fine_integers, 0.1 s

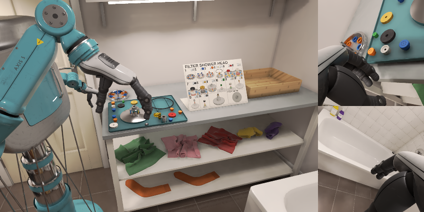R 524 -217 1229, 0 0 -100, 100 0 0, 96, tips 15 -12 123, 21 106 124, 4 106 125. L 64 469 860, -1 0 -100, -42 -91 1, 27, tips 15 -25 124, 24 -68 126, 6 -68 125. Base. Camera 687 -622 1465, -16 87 -47, 98 17 -3
52353,-21650,122906,-22202,-22203,-49,9600,1501,-1201,12308,2122,10562,12426,404,10631,12533,6392,46939,86015,30642,-6733,-75,2748,1496,-2544,12425,2395,-6786,12564,648,-6797,12489,0,0,0

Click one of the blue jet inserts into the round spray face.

52406,-21604,122891,-22203,-22203,-5,9600,1500,-1198,12309,2123,10560,12426,403,10630,12534,6433,46988,86003,30643,-6740,-52,2721,1515,-2562,12462,2393,-6700,12516,651,-6842,12461,-1216,2159,-1060
